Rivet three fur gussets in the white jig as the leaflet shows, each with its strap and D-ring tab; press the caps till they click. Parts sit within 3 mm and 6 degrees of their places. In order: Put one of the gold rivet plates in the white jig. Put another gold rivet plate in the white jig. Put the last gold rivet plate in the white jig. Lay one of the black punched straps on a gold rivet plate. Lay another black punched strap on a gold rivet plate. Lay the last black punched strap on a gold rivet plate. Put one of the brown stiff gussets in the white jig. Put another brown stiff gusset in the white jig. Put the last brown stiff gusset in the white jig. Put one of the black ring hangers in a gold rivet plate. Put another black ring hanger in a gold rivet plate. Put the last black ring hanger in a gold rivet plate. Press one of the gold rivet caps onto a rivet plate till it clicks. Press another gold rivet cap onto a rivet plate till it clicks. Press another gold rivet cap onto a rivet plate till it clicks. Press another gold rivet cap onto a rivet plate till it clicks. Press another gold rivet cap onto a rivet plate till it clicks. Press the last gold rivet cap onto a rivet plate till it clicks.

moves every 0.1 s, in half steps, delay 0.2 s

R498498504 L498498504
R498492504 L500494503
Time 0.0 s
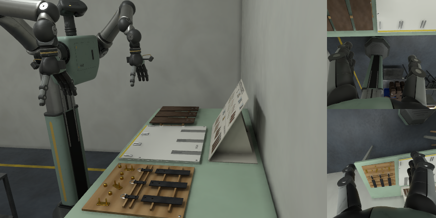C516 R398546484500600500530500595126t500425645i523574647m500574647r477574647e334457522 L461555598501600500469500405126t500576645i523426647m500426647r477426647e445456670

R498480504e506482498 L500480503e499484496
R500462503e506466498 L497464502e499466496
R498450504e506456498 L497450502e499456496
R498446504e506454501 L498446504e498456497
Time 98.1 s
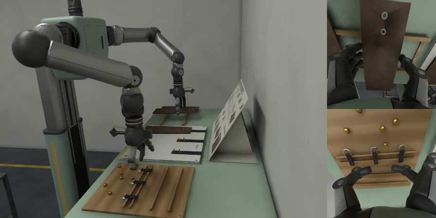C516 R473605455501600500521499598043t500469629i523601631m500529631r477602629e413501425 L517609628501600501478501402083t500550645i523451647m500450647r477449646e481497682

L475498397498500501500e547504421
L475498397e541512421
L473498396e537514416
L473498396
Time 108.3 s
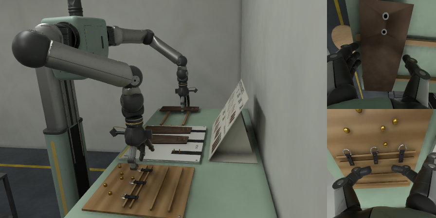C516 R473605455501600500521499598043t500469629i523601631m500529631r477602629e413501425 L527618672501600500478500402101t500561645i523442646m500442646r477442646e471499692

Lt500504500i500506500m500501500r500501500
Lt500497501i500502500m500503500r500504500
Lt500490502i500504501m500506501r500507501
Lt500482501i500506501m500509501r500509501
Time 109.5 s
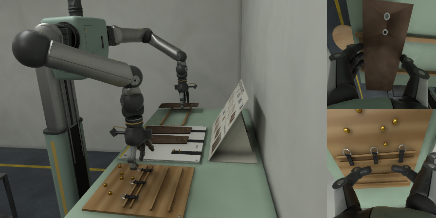C516 R473605455501600500521499598043t500469629i523601631m500529631r477602629e413501425 L526610667501600500478500402084t500553645i523453647m500452647r477451647e468497694

L475498404t500487500i500506500m500508500r500508500
L473498396t500489500i500504500m500507500r500507500
L472498394t500491500m500506500r500506500
L474498393t500492500i500503500m500505500r500505500e548502450
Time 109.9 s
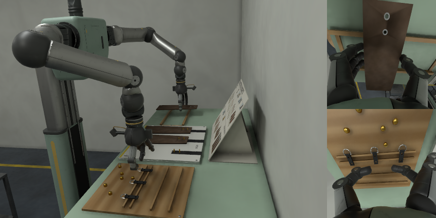C516 R473605455501600500521499598043t500469629i523601631m500529631r477602629e413501425 L522609649501600500478501402083t500553645i523453647m500452647r477451647e473496690

L473498391500500503500t500493500i500502500m500504500r500504500e551500441
L473498391t500493500e550506436
L474498393t500494500e550508429
L472498394t500493500i500502500m500504500r500504500e548510423
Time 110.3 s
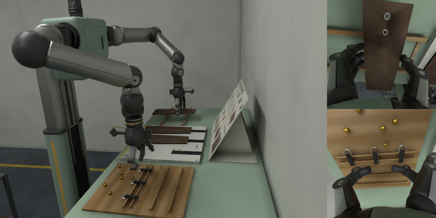C516 R473605455501600500521499598043t500469629i523601631m500529631r477602629e412501425 L516609625501600500478500402084t500554645i523453647m500452647r477451647e483497680

L474496393e544508421
L474498393
L474500393t500491501
L475498394
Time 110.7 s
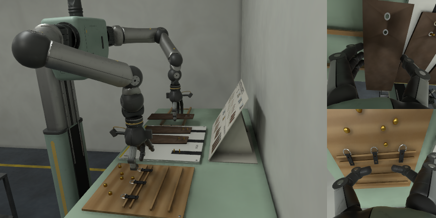C516 R473605455501600500521499598043t500469629i523601631m500529631r477602629e413501425 L511609601500600500478500402085t500555645i523453647m500452647r477450647e493498664

L472498394t500490501i500503500m500505500r500505500
L472498394
L473498396t500489500i500504500r500506500
L475498394m500506500
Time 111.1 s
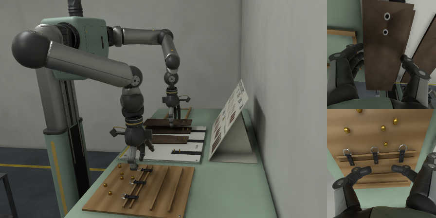C516 R473605455501600500521499598043t500469629i523601631m500529631r477602629e412501425 L505609577500600500478500402085t500555645i523453647m500452647r477450647e500501645

L475498397
L473496396
L472498394
L474498393
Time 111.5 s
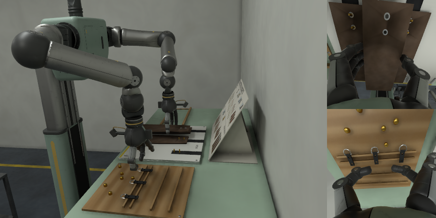C516 R473605455501600500521499598043t500469629i523601631m500529631r477602629e412501425 L500609554500600500479500402085t500554645i523453647m500451647r477450647e502505623

L475498394
L474496393
L474498400
L475502404
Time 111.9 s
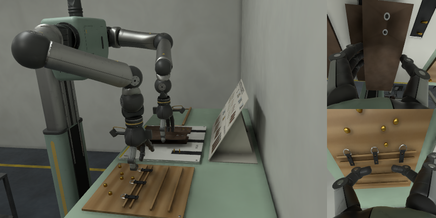C516 R473605455501600500521499598043t500469629i523601631m500529631r477602629e413501425 L495609530500600500478500402085t500554645i523453647m500452647r477450647e498507600

L481510430
L488520464
L497520492t500491501m500505500
hold
